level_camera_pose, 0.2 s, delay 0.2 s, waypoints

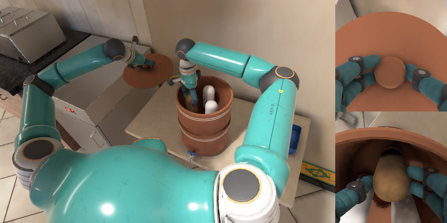R 10 608 592, 1 100 0, -28 0 96, 40, tips 0 -29 145, 12 27 146, -12 29 146. L -170 520 749, 25 74 62, 92 1 -38, 27, tips 0 23 145, 12 -21 145, -12 -22 146. Base. Camera 932, -11 75 66, 99 14 0
R502652398501600500472500596040t500500500i500500500m500500500 L457630437525574562592501462027t500500500i500500500m500500500 B500500500

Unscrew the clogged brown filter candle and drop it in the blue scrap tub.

R503652398501600500407501537026t500533486i500475491m500474491 L457629437526574562592501461013t500470487i500526487m500522491 B499500500
